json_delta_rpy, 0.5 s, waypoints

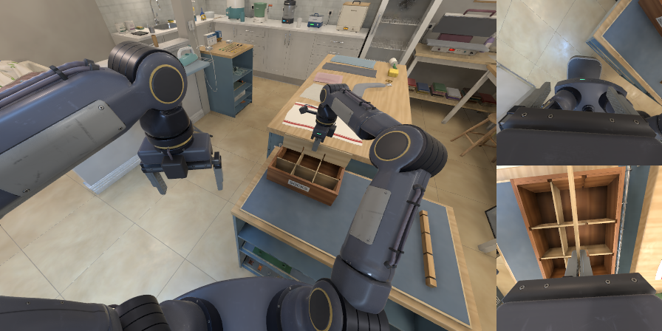R 588 -337 173, 0 1 -100, 82 -57 0, 3. L 295 91 355, 0 0 -100, 0 -100 0, 110. Base. Camera 52 -8 666, 68 -6 -73, -9 -100 0

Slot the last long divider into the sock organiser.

{"right": {"position": {"x": 19.7, "y": -11.2, "z": -17.2}, "rotation": {"roll": -0.2, "pitch": -0.3, "yaw": 0.0}, "grip": 0.00}, "left": {"position": {"x": -0.4, "y": 0.0, "z": 0.1}}, "base": {"forward": -0.1, "left": 0.0, "turn_left": 0.0}}
